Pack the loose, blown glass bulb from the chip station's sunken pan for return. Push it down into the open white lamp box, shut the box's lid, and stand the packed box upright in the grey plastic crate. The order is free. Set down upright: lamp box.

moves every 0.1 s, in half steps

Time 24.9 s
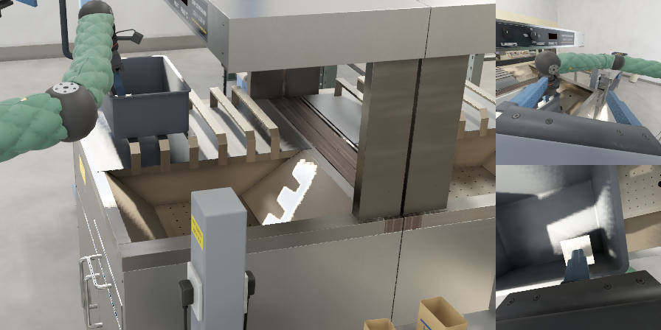C525 R425693759524597508532500405000e416652627 L362638757581507441441517421110e274748767

R497504497
R497496497
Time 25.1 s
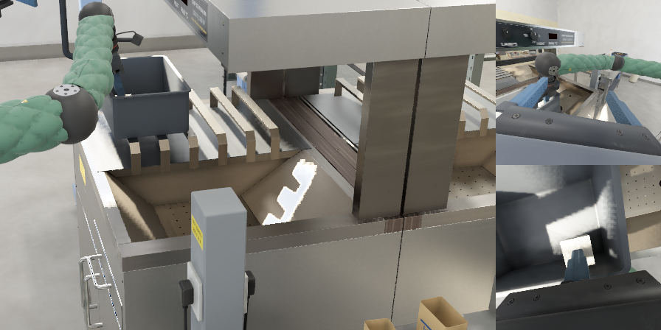C525 R425693759524597508532500405000e416653628 L362637757581507441441517421110e274748767

hold
R499496497500500500510
R499486497500500500508
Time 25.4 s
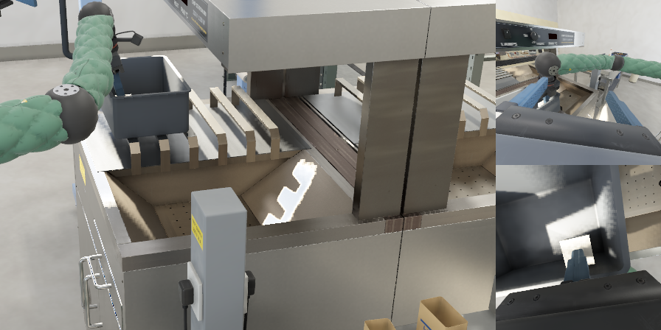C525 R425693759524597508532500405000e416653628 L362637757581507441441517421110e274748767

R497474497500500500520
R497454497
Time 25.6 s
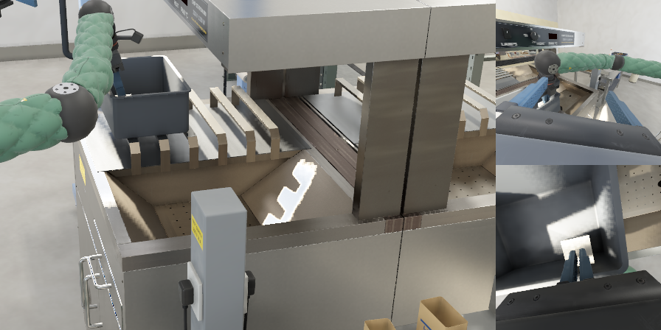C525 R425692759524597508532500405006e416651628 L362638757581507441441517421110e274748767

R495438496503500499540
R484426491503500497540
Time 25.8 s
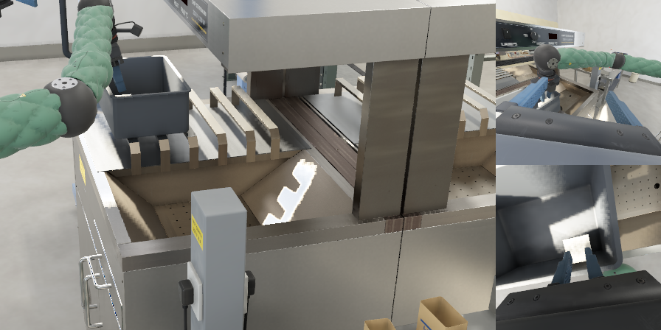C525 R425687759524597508532500405025e416648628 L362638757580507441441517421110e274748767

R467424486502500495540
R455438483502500490529
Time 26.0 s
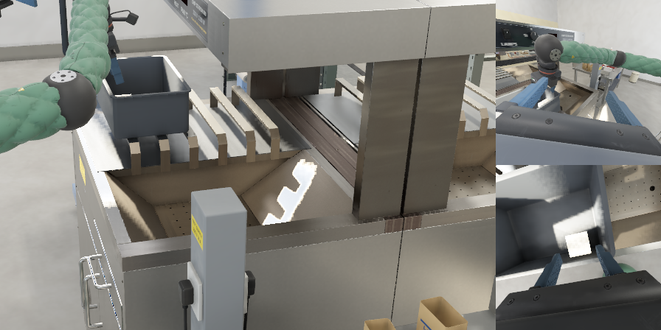C525 R423680758525596509532501405065e416644627 L362638757580507441441517421110e274748767

R452456481502500490520
R459474484503500493500
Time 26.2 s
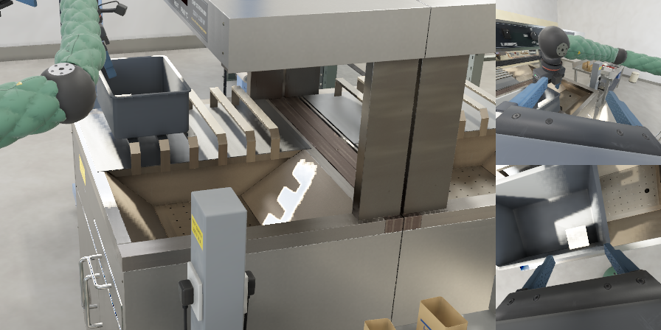C525 R417673756530595510532500405095e416641625 L362637757580507441441517421110e274748767

R471482487502500495500
R484490493
